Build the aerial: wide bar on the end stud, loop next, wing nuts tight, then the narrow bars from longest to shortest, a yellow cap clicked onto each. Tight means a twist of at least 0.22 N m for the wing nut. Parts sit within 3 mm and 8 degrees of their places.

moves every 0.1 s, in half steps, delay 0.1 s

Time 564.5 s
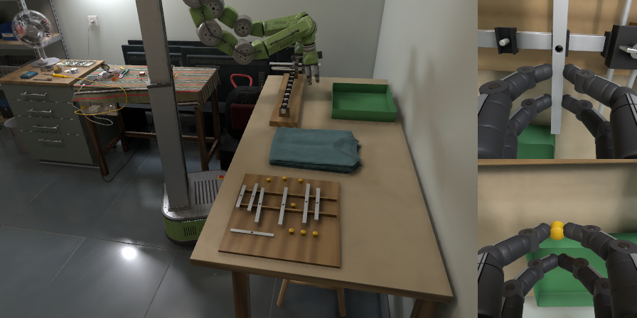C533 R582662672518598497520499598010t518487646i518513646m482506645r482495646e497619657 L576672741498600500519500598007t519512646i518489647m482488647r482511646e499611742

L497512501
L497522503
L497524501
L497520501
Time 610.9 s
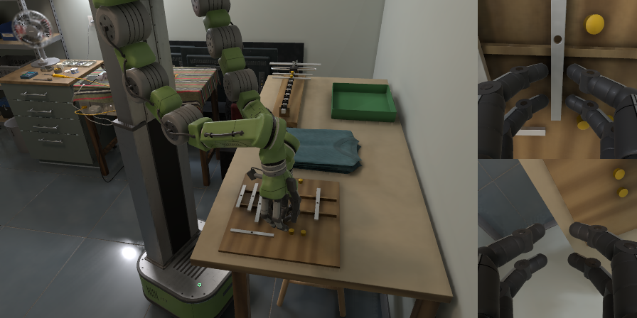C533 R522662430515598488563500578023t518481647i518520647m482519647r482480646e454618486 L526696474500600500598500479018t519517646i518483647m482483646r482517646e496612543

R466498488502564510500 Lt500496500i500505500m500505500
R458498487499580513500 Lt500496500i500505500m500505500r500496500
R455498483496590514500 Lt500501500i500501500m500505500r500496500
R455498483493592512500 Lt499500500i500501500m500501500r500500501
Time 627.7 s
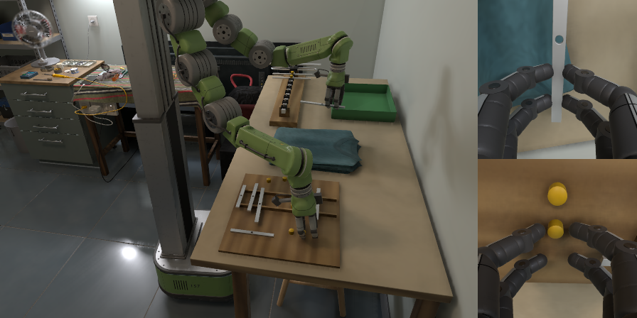C533 R545696455519598498514500599022t518481647i518519647m482519647r482481646e481625513 L591662602500600500547500588007t518511646i518489646m482489646r482511646e518613625

Rt500505500i500494500m500495500r500504500 L494496500500500500500t500488494i500516493m500516493r500483492
Rt500505500i500494500m500495500r500504500
Rt500501500i500499500m500495500r500504500 L497496501i500516493r500484493
Rm500495500r500504500
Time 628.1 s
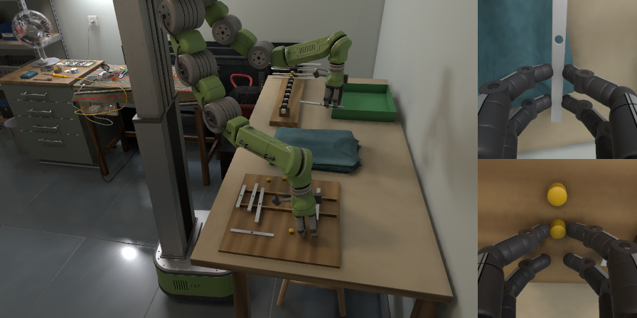C533 R544696455519598498514499599013t518487647i518516647m482513647r482485646e481625513 L590662602500600500547500588007t518511646i518489646m482488646r482511646e517613625

R500496500t500499499m500495500r500504500 L497496501
R499474502m500495500r500504500
R502450510m500495500r500504501
R510442548498504499500r500505500
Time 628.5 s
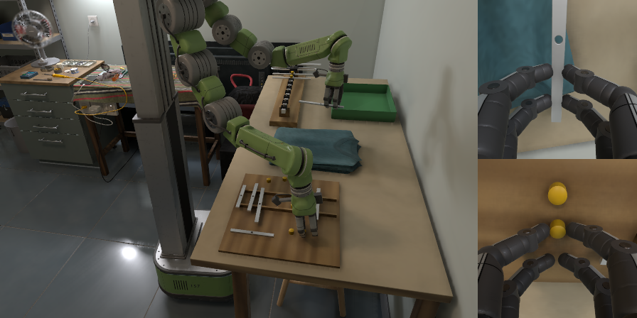C533 R545695455519598498514500599015t518485647i518516647m482507647r482490646e481625514 L590662601500600500547500588007t518511646i518488646m482488646r482511646e517613625

R520448588499508502500r500505500
R526458615501512503500t500503499i500494498m500495498r500505498 L498498506
R531464623502512501500t500507497i500488495m500488494r500510494
R532470626500512500500t500512495i500482492m500483490r500516491
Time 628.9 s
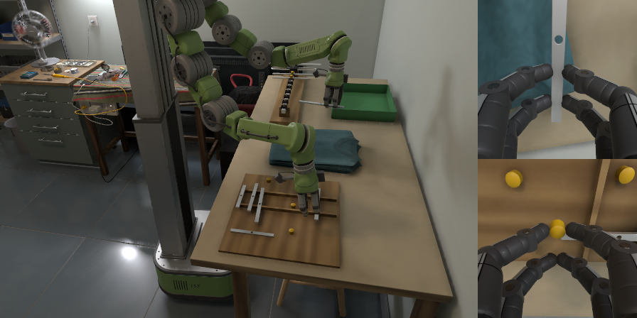C533 R548684470518598496519501598014t518485646i518515647m482506647r482492647e478628523 L590662602500600500547500588007t518511646i518488646m482488646r482511646e517613625

R532470626500512500500i500484493
R532470626503512499500m500484492
R530468625503512499500m500484492
R529468627502512501500
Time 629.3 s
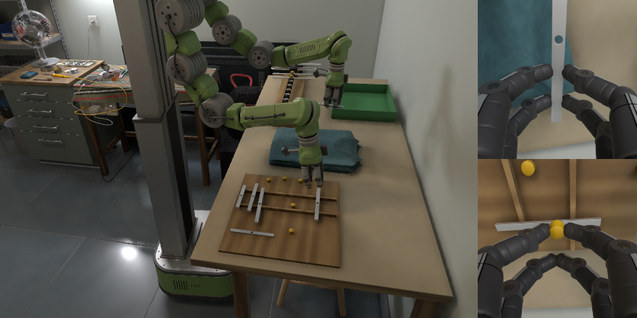C533 R555678495518598494527501596011t518487646i518513646m482504646r482493646e475630533 L590662602500600500547500588007t518511646i518488646m482488646r482511646e518613625

R532468626502510501500
R532470626503510499500
R532468626503512499500
R530468625503512499500
